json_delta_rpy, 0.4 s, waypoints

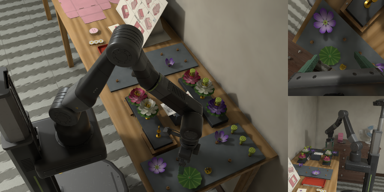R 449 -304 904, 0 1 -100, 64 77 1, 110. Base. Camera 65 -868 2060, 23 61 -76, 94 -34 0

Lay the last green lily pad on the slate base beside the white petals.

{"arm": {"position": {"x": 7.1, "y": -44.8, "z": -28.2}, "rotation": {"roll": -0.4, "pitch": -0.1, "yaw": 0.0}}, "base": {"forward": 0.1, "left": 0.2, "turn_left": 0.0}}
